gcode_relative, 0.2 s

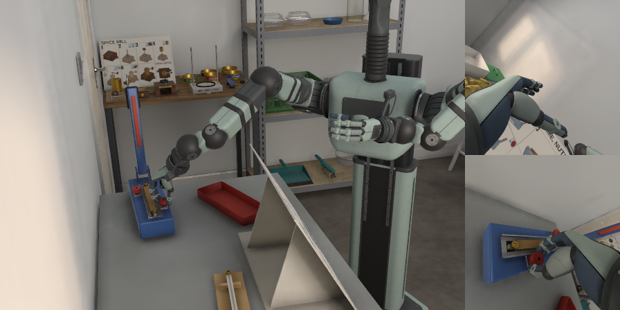R 594 -415 82, 0 -1 -100, -2 -100 1, 25, tips 13 19 104, 20 58 105, 5 56 105, -8 34 55. L 486 49 356, 37 -91 17, -92 -39 -10, 81, tips 13 10 103, 18 -89 104, 3 -89 105, -11 -90 102. Base. Camera 1606 509 755, -77 -52 -37, -54 84 -4

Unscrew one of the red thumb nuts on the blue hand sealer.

T1 G91 G1 X-1.5 Y-0.2 Z0.2 A0.0 B0.0 C4.3 S22.8
T1 M100 (thumb) 0.9 -3.9 0.1
T1 M100 (index) 0.0 -2.6 0.0
T1 M100 (middle) 0.0 -1.2 0.2
